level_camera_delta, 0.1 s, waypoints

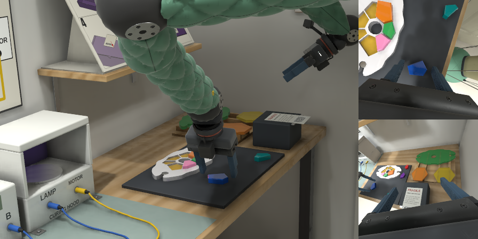R 300 390 1698, -80 59 5, 15 11 98, 110. L 73 540 1353, 16 92 35, 91 0 -42, 70. Camera 578, -1 29 96, 100 4 0

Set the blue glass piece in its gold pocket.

R500500500500500500500 L499510500500499500460
